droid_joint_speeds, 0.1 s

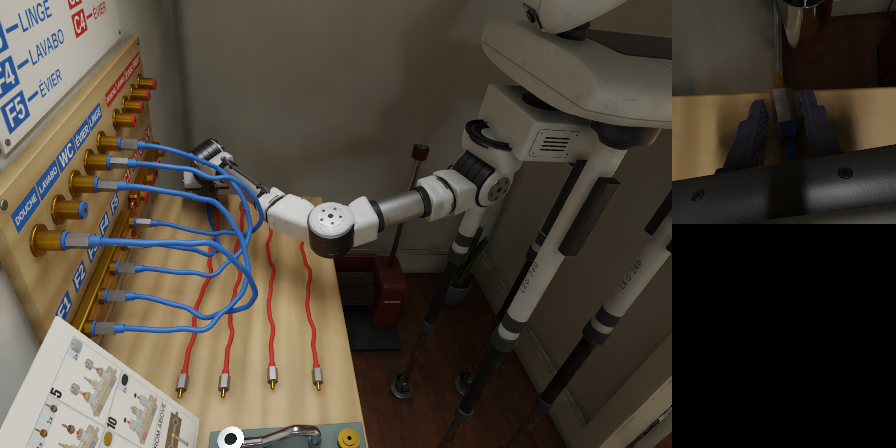R joints -21 76 81 72 -94 -64 36, 860 -289 17, 9 -57 -81, -99 -15 -1, 29. Torso joints 644. Camera 737 754 709, -19 -78 -60, -98 15 12

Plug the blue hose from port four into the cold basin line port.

[0.00, -0.01, 0.01, -0.01, 0.01, 0.01, 0.01, 1.00, -0.001]
